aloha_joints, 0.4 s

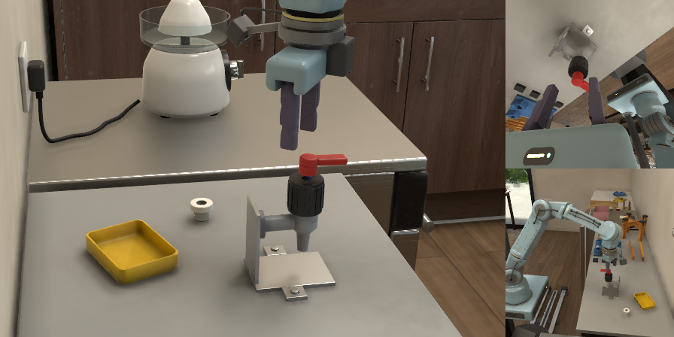R joints -18 27 -33 85 -10 86 173, 580 -34 173, 0 1 -100, -56 -83 -1, 50. Torso joints 417. Camera 820 789 495, -20 -89 -41, -98 20 3
[-0.311, 0.470, -0.569, 1.476, -0.172, 1.509, 3.014, 0.69, 0.417]

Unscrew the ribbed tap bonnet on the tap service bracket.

[-0.414, 0.509, -0.691, 1.598, -0.034, 1.372, 2.994, 0.69, 0.416]
